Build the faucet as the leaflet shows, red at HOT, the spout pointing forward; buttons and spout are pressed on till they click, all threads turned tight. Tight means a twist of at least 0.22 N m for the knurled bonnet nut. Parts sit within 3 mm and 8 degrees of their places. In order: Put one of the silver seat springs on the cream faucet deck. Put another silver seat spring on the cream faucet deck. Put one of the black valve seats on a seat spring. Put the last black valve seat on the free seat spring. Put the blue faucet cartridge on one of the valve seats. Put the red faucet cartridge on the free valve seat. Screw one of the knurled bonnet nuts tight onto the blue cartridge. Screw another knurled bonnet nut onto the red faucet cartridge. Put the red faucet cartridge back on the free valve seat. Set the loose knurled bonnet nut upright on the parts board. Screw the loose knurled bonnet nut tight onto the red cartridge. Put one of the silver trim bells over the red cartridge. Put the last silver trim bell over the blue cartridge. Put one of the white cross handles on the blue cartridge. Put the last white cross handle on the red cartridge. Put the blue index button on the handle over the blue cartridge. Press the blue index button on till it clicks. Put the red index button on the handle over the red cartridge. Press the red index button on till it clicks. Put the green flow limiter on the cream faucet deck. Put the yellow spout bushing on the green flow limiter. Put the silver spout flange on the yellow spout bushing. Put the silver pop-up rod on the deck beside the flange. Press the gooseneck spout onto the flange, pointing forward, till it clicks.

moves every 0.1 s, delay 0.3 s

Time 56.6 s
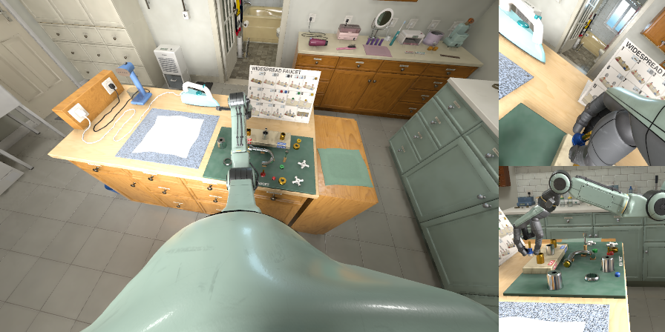C556 R493662432500600500519500598020t520535649i531574650m508574650r486550571e496632319

R551499486
R551500487
R551503487
R548505487
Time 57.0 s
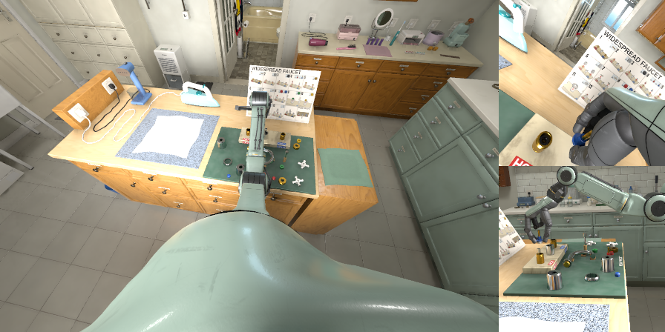C556 R516659427500600500519500598020t520535648i531574650m508574650r486551569e507635316

R544507488
R535508491
R523508494
R512507497
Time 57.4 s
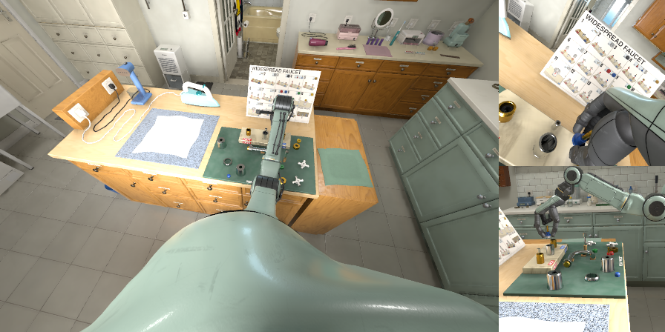C556 R537661421500600500519500598020t520535648i531574650m508574650r486551569e516636313

R504505499
hold
hold
hold
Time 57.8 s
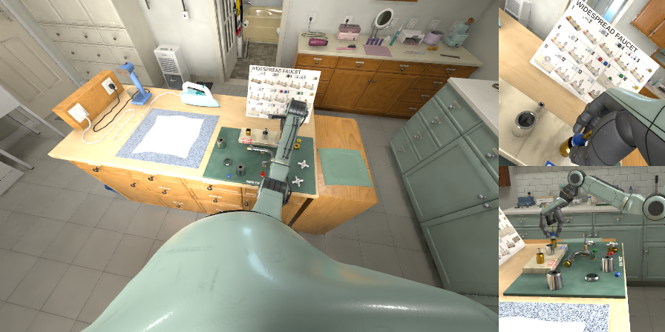C556 R546664419500600500519500598020t520535648i531574650m508574650r486551569e519636312

R500502501
R500504501
R500504501
R500504500
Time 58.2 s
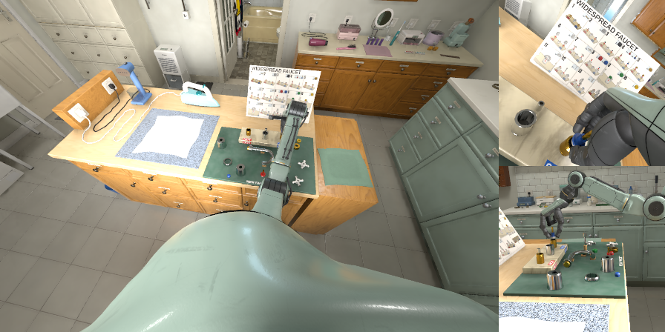C556 R546665419500600500519500598020t520535648i531574650m508574650r486551569e519636312

R499505500
R499506500
R500504500
hold
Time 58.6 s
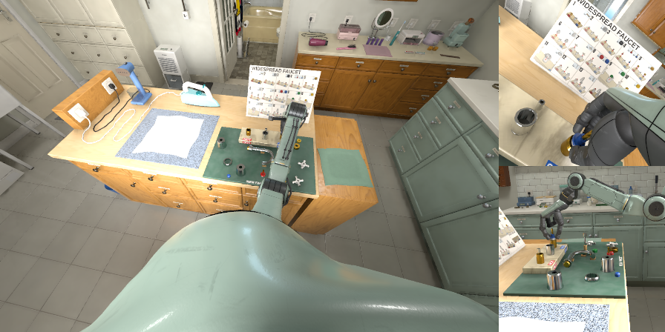C556 R546667419500600500519500598020t520535648i531574650m508574650r486551569e519637311

hold
R500501500t500505499i500498500m500498499
R500502500t500502500i500499500m500499500
Rt500499500i500501500m500501500
hold
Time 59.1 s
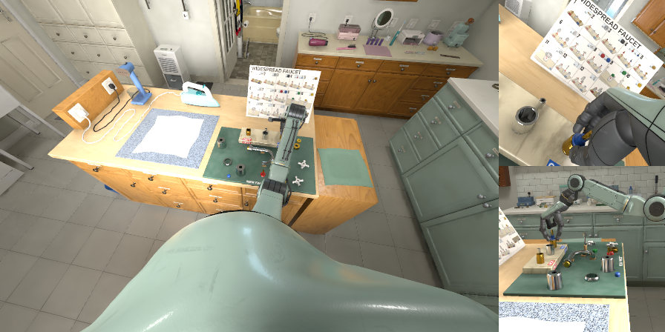C556 R546668419500600500519500598020t520535648i531574650m508574650r486551569e519637311

R500500500t500499500i500501500m500501500
R500498500t500499500i500501500m500501500
R500490500t500497500i500504500m500504500
R499480499t500495500i500507500m500508500r500499503
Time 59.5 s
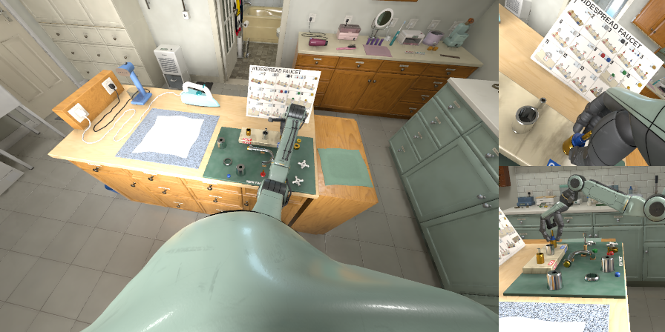C556 R546668419500600500519500598022t520534649i531575650m508575650r486551569e519637311

R497469495500501500500t500496500m500507500r500499506
R494463489500503500500t500498500m500504500r500499507
R488468477500506500500r500499506
R482478465500507500500t500501500r500499505
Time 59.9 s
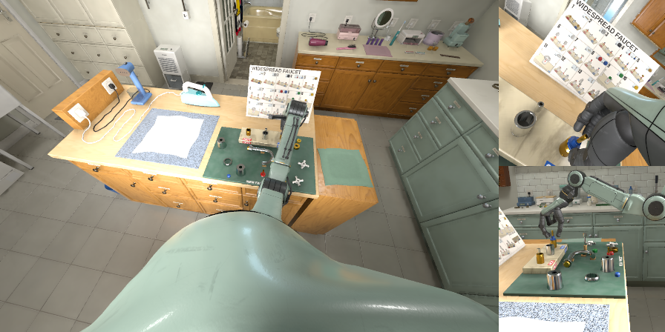C556 R546660418500600500520500598033t519530649i531581650m508582650r486550572e519636312

R478490458499508500500
R476500455499508500500
R476509455499507501500r500500501
R477513456498507501500
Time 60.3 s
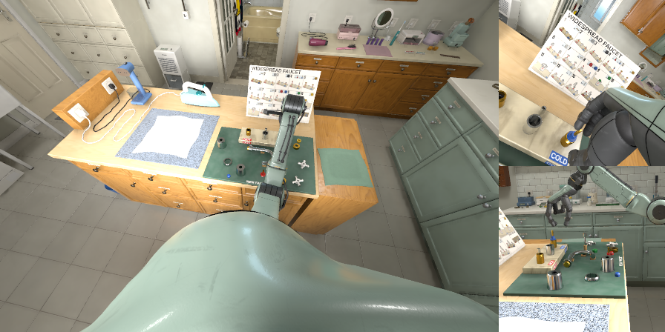C556 R539650405501600501530499595034t519530649i531582650m508583650r487549579e515642306

R477516456498507500500
R478518457499507500500
R477520457499507501500
R478521458499507501500
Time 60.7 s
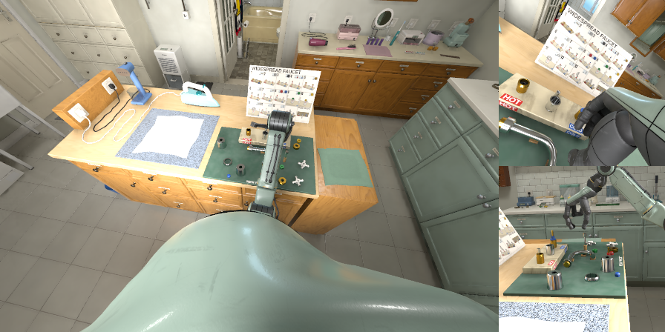C556 R529654385500600501540499592033t520530649i531582650m508583650r487549580e507653291

R481521462499506500500
R483519468498506500500
R488514477498506500500
R493509486499504500500
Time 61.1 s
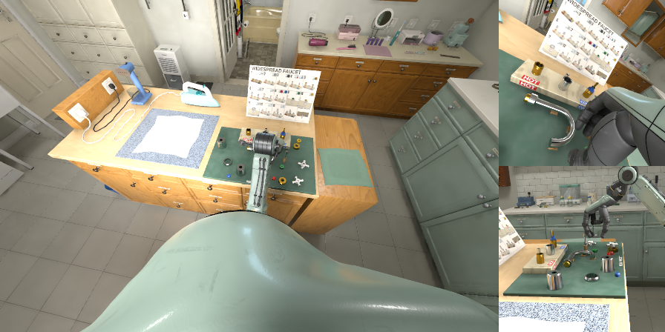C556 R520663367500600501549499587033t520530649i531582650m508583650r487549580e500661273

R496506493
R499504498
R500502500
R500501500500501500500
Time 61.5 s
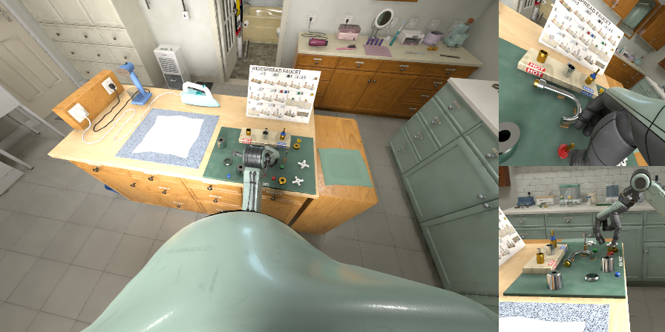C556 R516667360500600500555500584033t520530649i531582650m508583650r487549580e498663264

hold
hold
R500508500
R500517500
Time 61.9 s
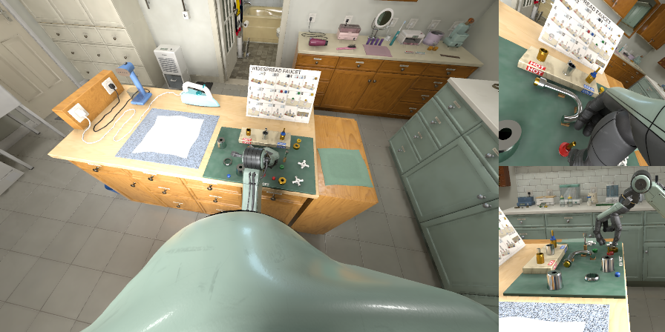C556 R516668360500600500555500583033t520530649i531582650m508583650r487549580e498663264

R500524500
R500527500
R500523499
R500517500
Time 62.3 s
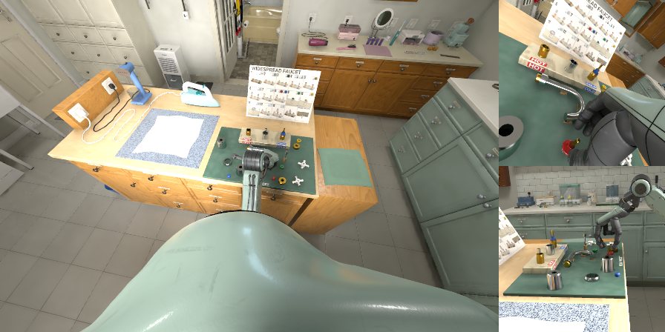C556 R516675360500600500555500583033t520530649i531582650m508583650r487549580e498664260

R500509500
R500503500
hold
hold
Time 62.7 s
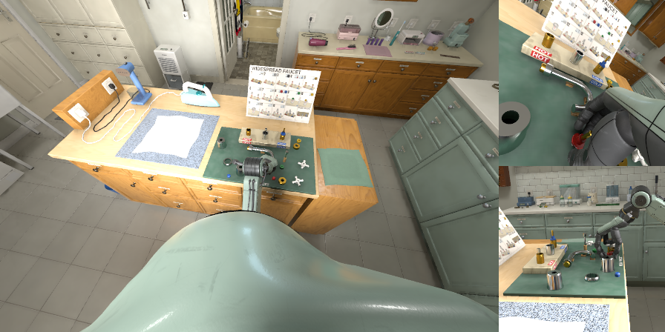C556 R516682360500600500555500583033t520530649i531582650m508583650r487549580e497664256

Rt500503500i499496500m500496500
Rt500505500i499494500m500494500
hold
Rt500504500i500494500m500494500
Rt500504500i500494500m500494500
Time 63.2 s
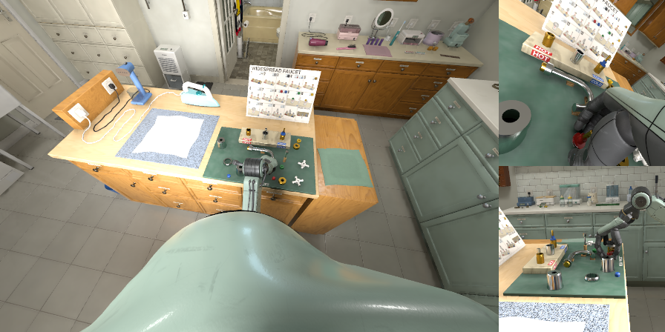C556 R516682360500600500555500583028t520533649i531579650m508580650r487549580e497664256

Rt500499500i500494500m500494500
Rt500502499i500499499m500499499
Rt500507498i500498499m500498498r500500497
R499495501t501509498m500499498r500500496
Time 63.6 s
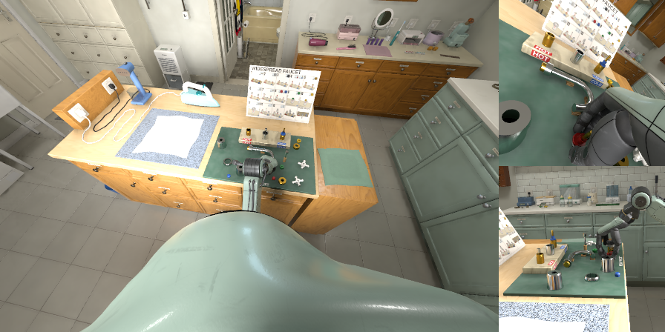C556 R516682360500600500555500583021t520534649i531574651m508574651r487549580e497664256

R499486503i500497499m500497499
R497477512i499496499r500500497
R493471524r500500497
R490471536r500500497
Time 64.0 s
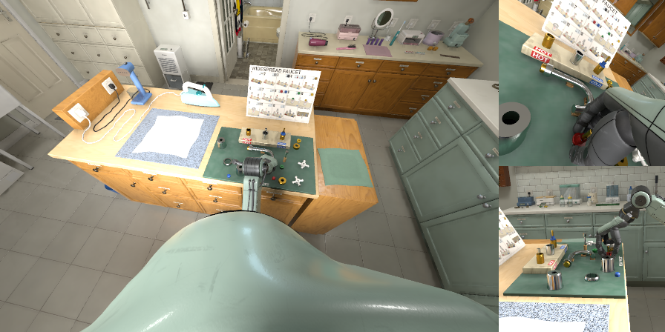C556 R516679361500600500555499583020t520536648i531574650m508575650r487549576e498664258

R488476544r500501497
R486481549r500501497
R485485550
R485489551r500501498
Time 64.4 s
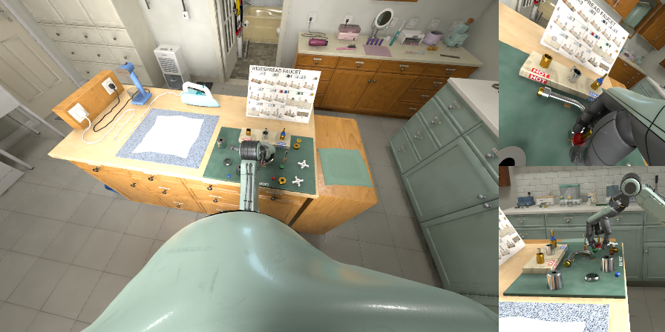C556 R512668375500600500555500583020t520536648i531574650m508574650r487549573e497660277

R486492551
R485494552
R485497552
R486499550
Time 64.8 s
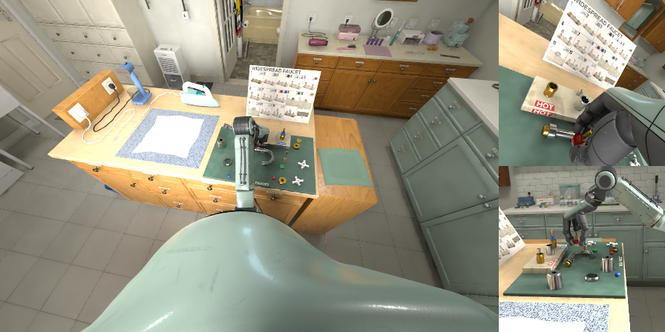C556 R505663398500600499555501583020t520536648i531574650m508574650r486550570e495650297

R487502546
R490504537
R493506525
R496506513
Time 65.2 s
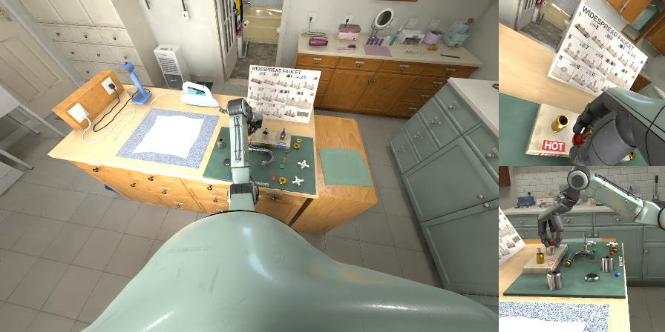C556 R499662420501600499555501583020t520536648i531574650m508574650r486550570e491638314

R499505505
hold
hold
hold
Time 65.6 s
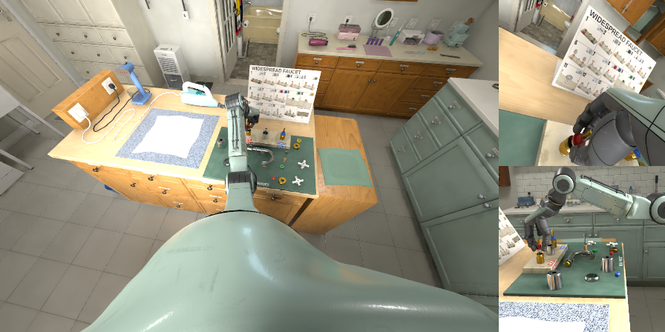C556 R497664427500600500555500583020t520536648i531574650m508574650r486550570e490633318

R500503500
R500505500
R501505500
R501504500
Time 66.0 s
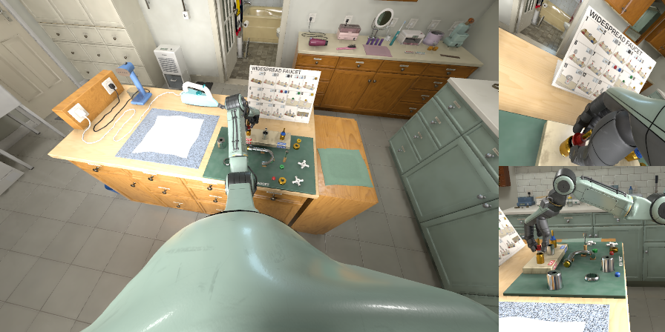C556 R497665427500600500555500583020t520536648i531574650m508574650r486550570e490634318

R500505500
R500506500
hold
R500501500
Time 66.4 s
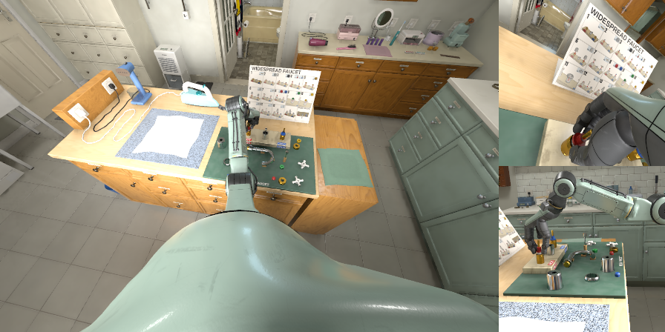C556 R497667427500600500555500583020t520536648i531574650m508574650r486550570e491634317

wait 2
R500501500t501505499i500497499m500498499
Rt500502500i500499500m500499500
Rt500499500i500501500m500501500
hold
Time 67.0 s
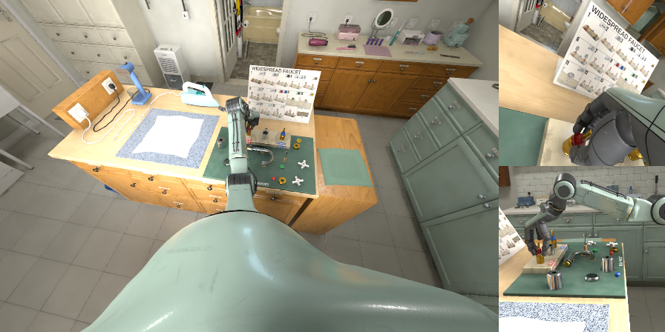C556 R497668427500600500555500583020t520536648i531574650m508574650r486550570e491634317

Rt500499500i500501500m500501500
R500498500t500499500i500501500m500501500
R500489499t500497500i500504500m500504500
R500480498t500493500i500509500m500508500r500499503
R505474491t500491500i500511500m500511500r500499506
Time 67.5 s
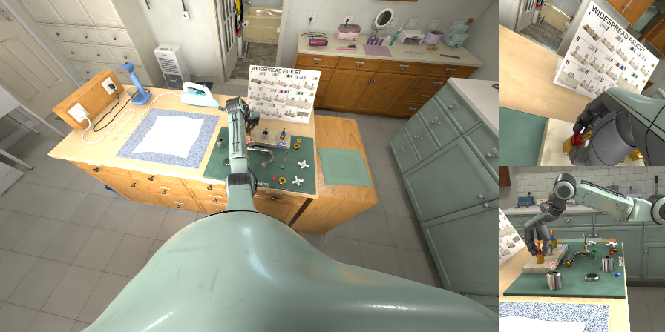C556 R497668427500600500555500583023t519534649i531575650m508576650r486550570e491634317

R511473480t500492500i500509500r500499507
R519482467t500496500r500499506
R525494457t500499500r500499504
R526503453
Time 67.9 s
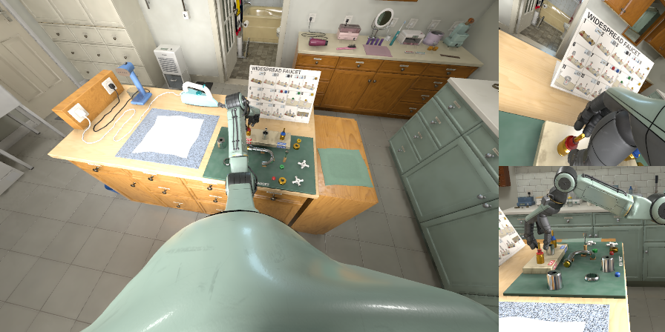C556 R499659424500600501555499583039t519527649i531585650m508585650r487549574e492635316

R527508453
R526511454r500500501
R526513454
R526515454
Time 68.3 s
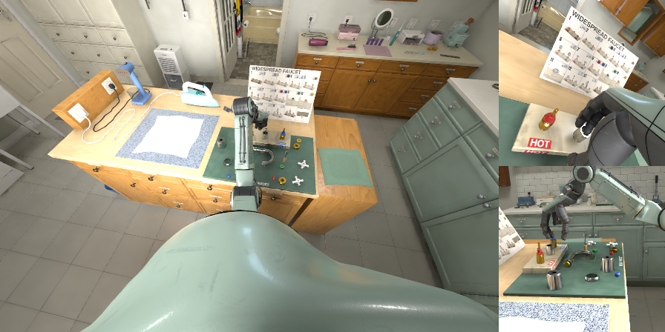C556 R509657406500600501555499583045t519524649i531588650m508588650r487548579e497647303

R526516454
R526517454
R525518455
R525518456
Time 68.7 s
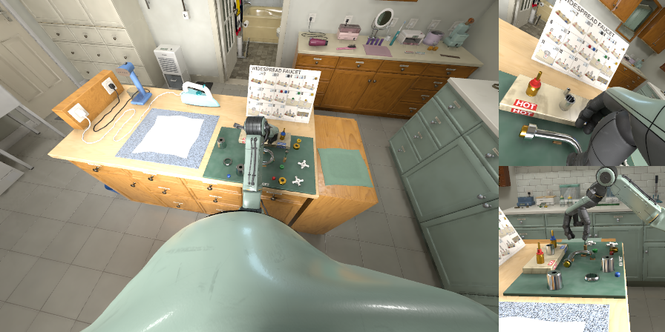C556 R520662386500600501555499583045t519524649i531588650m508588650r487548580e501656285

R525518456
R523517459499500500500
R520516465
R514512474
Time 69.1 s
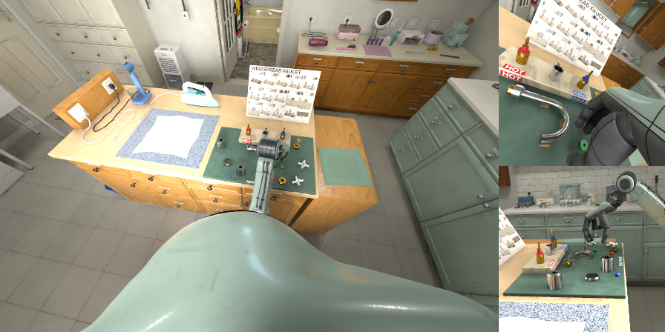C556 R532670366500600501555499583045t519524649i531588650m508588650r487548580e502662267

R509508483
R505505492
R502504498
hold
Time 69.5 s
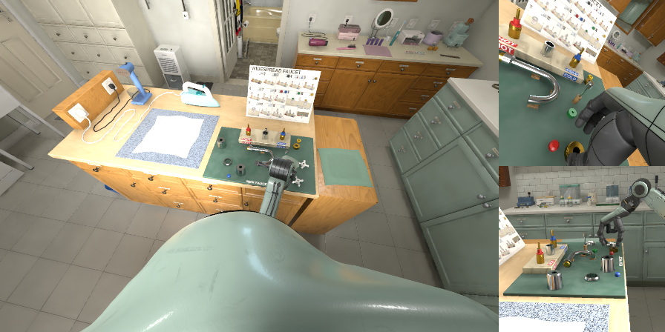C556 R539676352500600501555500584045t519524649i531588650m508588650r487548580e501664255

hold
hold
R499506500
R499511500
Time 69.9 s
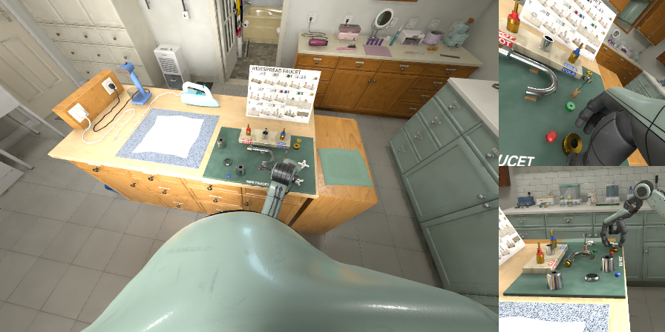C556 R540677351500600500555500583045t519524649i531588650m508588650r487548580e501664254

R500512500
R500510500
R500506500
R500502500
